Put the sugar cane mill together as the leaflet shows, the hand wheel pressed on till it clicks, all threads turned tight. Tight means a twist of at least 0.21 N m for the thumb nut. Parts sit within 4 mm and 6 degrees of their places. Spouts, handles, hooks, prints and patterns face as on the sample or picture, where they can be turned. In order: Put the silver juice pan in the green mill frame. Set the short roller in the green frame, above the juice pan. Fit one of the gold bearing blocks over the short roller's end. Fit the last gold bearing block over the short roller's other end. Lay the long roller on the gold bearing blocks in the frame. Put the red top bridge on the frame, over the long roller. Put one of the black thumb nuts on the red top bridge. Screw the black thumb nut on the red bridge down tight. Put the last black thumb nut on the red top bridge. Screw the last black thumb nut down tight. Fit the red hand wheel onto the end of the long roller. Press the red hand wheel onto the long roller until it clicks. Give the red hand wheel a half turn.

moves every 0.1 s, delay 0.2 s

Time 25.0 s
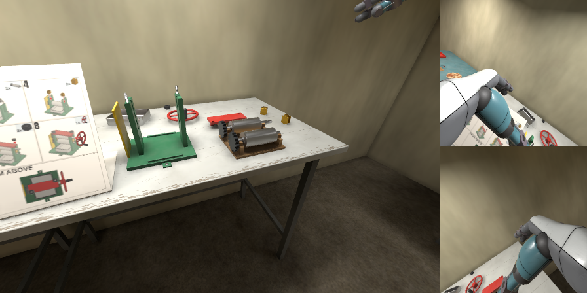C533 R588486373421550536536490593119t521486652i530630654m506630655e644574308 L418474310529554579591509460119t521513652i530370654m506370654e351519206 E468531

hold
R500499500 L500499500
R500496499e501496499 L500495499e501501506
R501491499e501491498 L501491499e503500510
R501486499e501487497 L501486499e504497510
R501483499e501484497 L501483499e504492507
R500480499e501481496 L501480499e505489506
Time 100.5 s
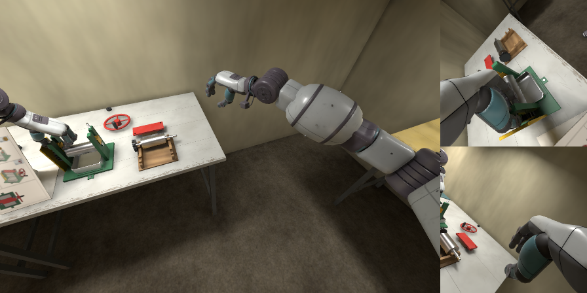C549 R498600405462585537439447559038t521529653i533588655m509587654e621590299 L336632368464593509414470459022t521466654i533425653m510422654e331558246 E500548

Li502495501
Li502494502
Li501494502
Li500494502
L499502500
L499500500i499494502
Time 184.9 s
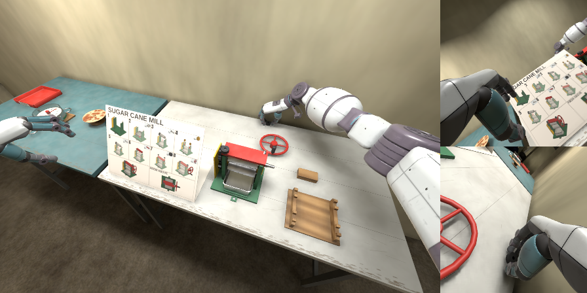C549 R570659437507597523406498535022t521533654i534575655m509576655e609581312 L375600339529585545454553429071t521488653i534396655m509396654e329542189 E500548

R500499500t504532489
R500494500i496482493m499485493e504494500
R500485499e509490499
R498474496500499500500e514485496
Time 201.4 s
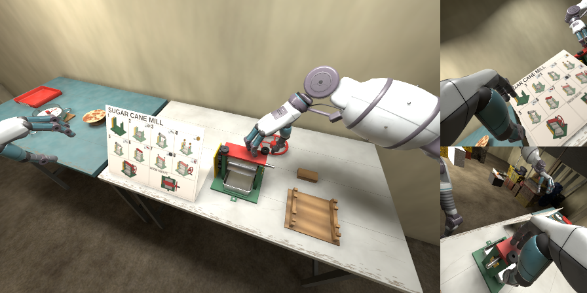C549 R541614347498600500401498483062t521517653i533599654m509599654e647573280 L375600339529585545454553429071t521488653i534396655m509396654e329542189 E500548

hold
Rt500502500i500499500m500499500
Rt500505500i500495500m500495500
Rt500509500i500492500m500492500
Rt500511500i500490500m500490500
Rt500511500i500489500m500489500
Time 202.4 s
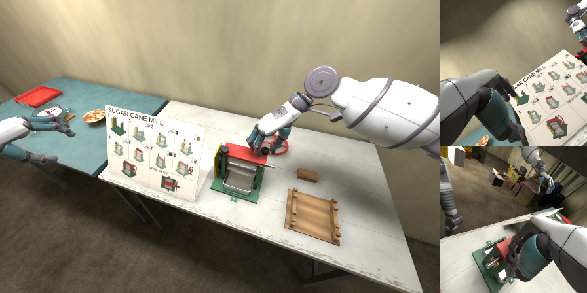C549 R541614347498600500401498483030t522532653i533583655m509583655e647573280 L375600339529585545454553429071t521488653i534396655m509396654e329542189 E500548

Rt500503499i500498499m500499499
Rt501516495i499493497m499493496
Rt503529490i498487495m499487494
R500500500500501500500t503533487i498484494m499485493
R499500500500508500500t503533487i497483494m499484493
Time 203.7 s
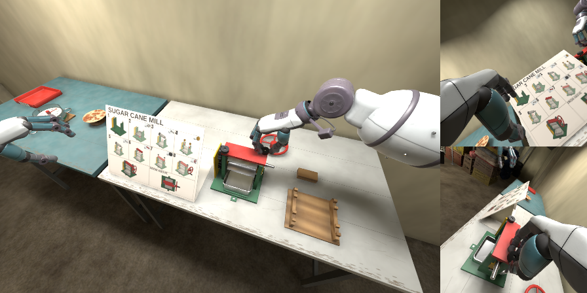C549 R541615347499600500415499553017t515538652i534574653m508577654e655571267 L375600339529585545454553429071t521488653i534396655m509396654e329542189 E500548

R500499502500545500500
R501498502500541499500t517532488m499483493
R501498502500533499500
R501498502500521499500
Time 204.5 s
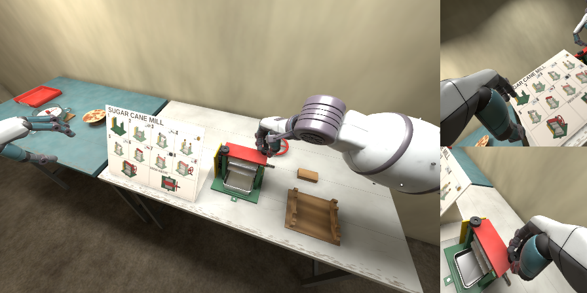C549 R541615347499600502481498598015t511539651i535571653m508577654e650583271 L375600339529585545454553429071t521488653i534396655m509396654e329542189 E500548

R502499502500504499500t523527491i497492496m499485493
R502499502499511499500t522525492i497492497m499485494
R502499502499518500500t520524492i497492497m499486494
R502499502499522500500t519525492
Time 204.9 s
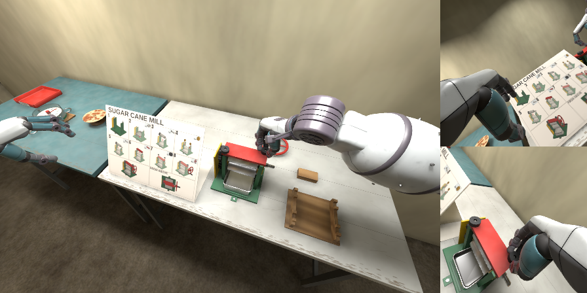C549 R541615347500600502484498599016t515538652i535572653m509578654e648584272 L375600339529585545454553429071t521488653i534396655m509396654e329542189 E500548

R503500502500522499500
R503500502500515499500
hold
hold
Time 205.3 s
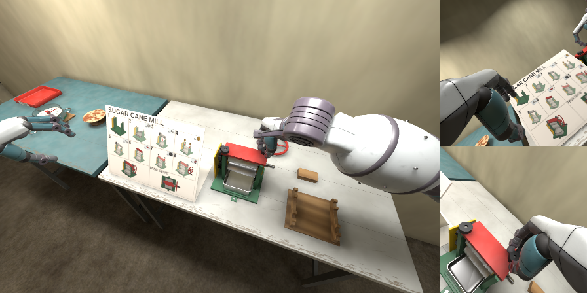C549 R541615347499600502506498600017t515538652i535572653m509578655e644587276 L375600339529585545454553429071t521488653i534396655m509396654e329542189 E500548

R503500502499503499500t514518495i498495498m499489495
Rt504505499i499498499m500496499
Rt500499500i500501500m500500501
Rm500501500
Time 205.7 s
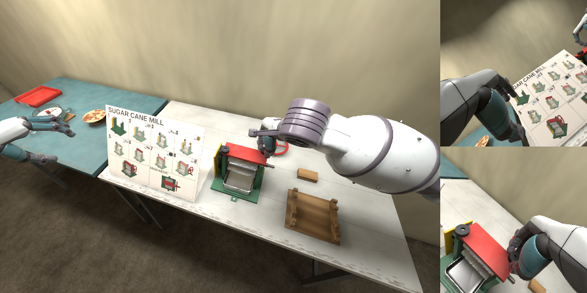C549 R541615347500600502511498599017t514538652i535571653m509579655e643588277 L375600339529585545454553429071t521488653i534396655m509396654e329542189 E500548

R504499501t502499500i500502500
R503499500i500501500m500501499
R502497500t502498500i500503500m500504500
R501494500t504495500i500509500m500507500
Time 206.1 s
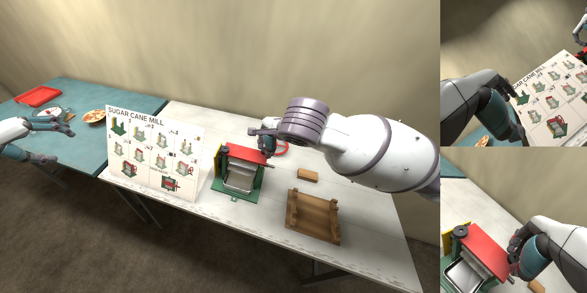C549 R541614347500600502512498599021t513534652i535574654m509579655e643588277 L375600339529585545454553429071t521488653i534396655m509396654e329542189 E500548

R500487500t507491501i500515500m500509500
R500481500t506491501i498515501m500509500
R500477500t503495501i498509501e499489509
R500478500t501498500m500502500e499488509
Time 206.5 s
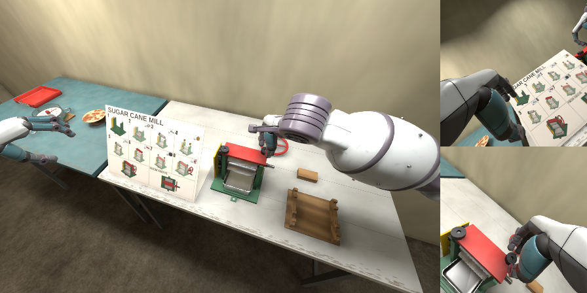C549 R542612347500600502513498599034t517530653i536583654m509586655e642587278 L375600339529585545454553429071t521488653i534396655m509396654e329542189 E500548

R500482500t501500500
R500489500
R500495500
hold
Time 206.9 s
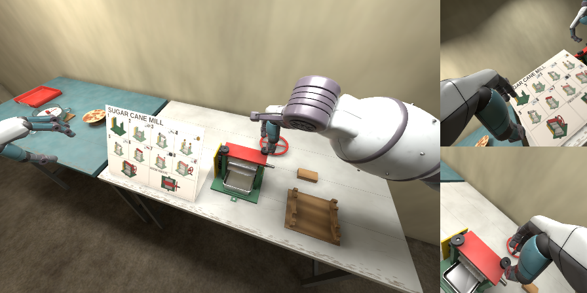C549 R541603347500600502513498599046t521525653i534592655m509591655e642583282 L375600339529585545454553429071t521488653i534396655m509396654e329542189 E500548

hold
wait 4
R499501501
hold
R500500500
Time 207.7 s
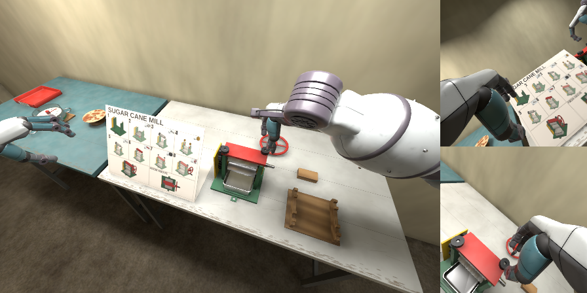C549 R541602347500600502513498599046t521525653i534592655m509591655e642583282 L375600339529585545454553429071t521488653i534396655m509396654e329542189 E500548

hold
hold
Rt500496501i499505501m499495497
Rt500484502i496518502m498479484
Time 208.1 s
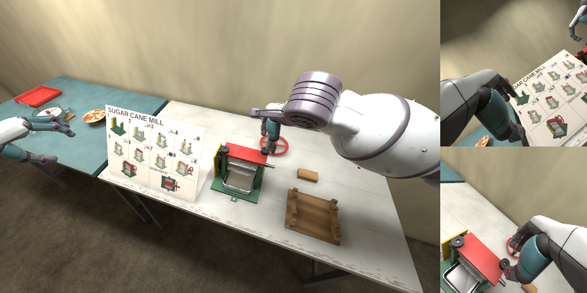C549 R541602347500600502513498599046t521525653i534592655m509591655e642583282 L375600339529585545454553429071t521488653i534396655m509396654e329542189 E500548

Rt500472501i494528501m498465461
Rt501469498i491529497m500471450
Rt501477497i493520496m501486458
Ri494510497m501496481
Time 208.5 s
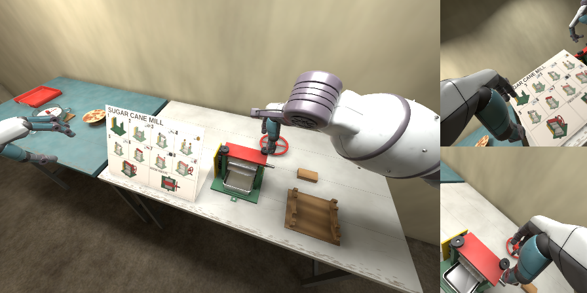C549 R541602347500600502513498599059t521510655i530609657m507569636e642583282 L375600339529585545454553429071t521488653i534396655m509396654e329542189 E500548

Rt500495499m501499493
Rm500500496
R500500501t500505501i500499500
R502501504500499500500t500509501i500496501
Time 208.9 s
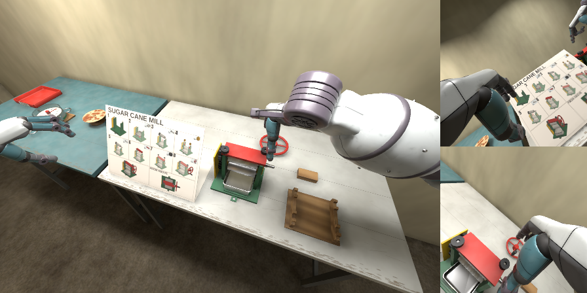C549 R541602347500600502513498599084t522487652i522629653m508554596e641583282 L375600339529585545454553429071t521488653i534396655m509396654e329542189 E500548

R505501508500498500500t500512501i500493502
R510503516500495500500t500511500i500491501
R515506523500493500500i500489501
R520513531500491500500i500489500
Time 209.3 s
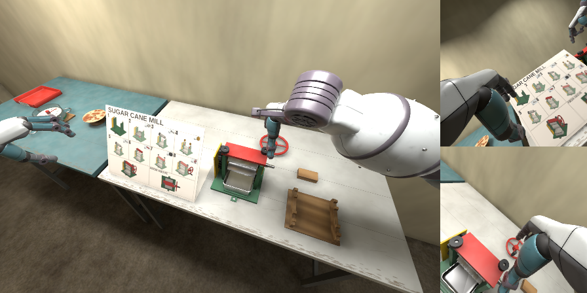C549 R542602349500600502512498599076t522494653i522625654m508554593e642583281 L375600339529585545454553429071t521488653i534396655m509396654e329542189 E500548

R524519536501489500500t500502498i500490500
R525526538501488501500t500503500i500496500
R525532538501487501500t500506500i500496500e512499483
R523536536501487501500t500510500i500493500m500500499e508501487
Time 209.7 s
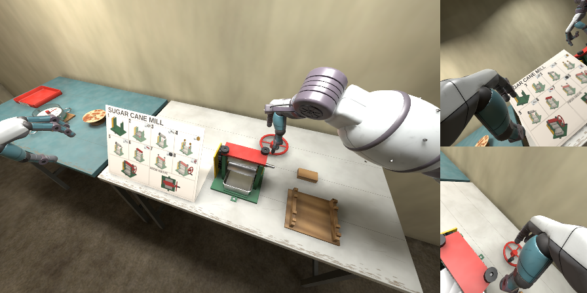C549 R549607360501600501499499600060t522502653i522611655m508554593e646582276 L375600339529585545454553429071t521488653i534396655m509396654e329542189 E500548

R523537535501487501500t500501500i500499500m501500500e505503490
R522538534501488501500t500501500i500499500e501505493
R523539535501488501500i500502500
R522537534502488500500
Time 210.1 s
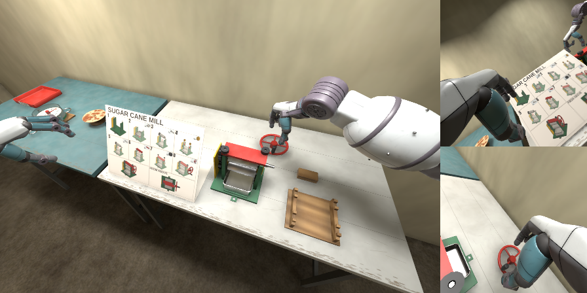C549 R560622376500600501479499598051t522509653i522606655m509554593e649582271 L375600339529585545454553429071t521488653i534396655m509396654e329542189 E500548

R521537532501488500500m499500500
R517531528501490500500
R514525523501492501500
R509516515501495500500
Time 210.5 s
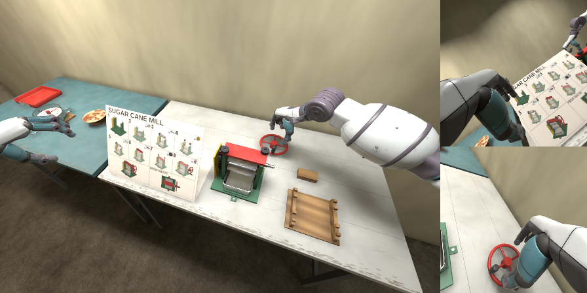C549 R569637389500600501463499593051t522509653i522607655m509554593e647586273 L375600339529585545454553429071t521488653i534396655m509396654e329542189 E500548

R507511509501497500500
R503504504
hold
hold
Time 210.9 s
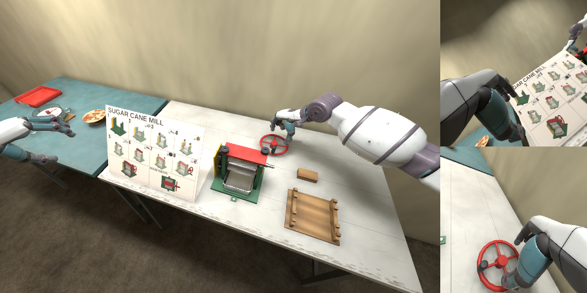C549 R573643395499600501457499590051t522509653i522607655m508554593e645587274 L375600339529585545454553429071t521488653i534396655m509396654e329542189 E500548

hold
hold
R499504501t500504500i500497500
R498509501t500506500i500496500
R495516501i500496500
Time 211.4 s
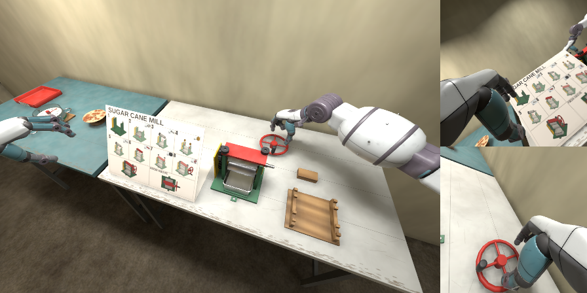C549 R573643395499600502457498590051t522509653i522607655m508554593e645587274 L375600339529585545454553429071t521488653i534396655m509396654e329542189 E500548

R493520501t500505500i500496500
R494522501t500504500i500496500
R496521501t500504500i500496500
R498519501t500504500i500495500
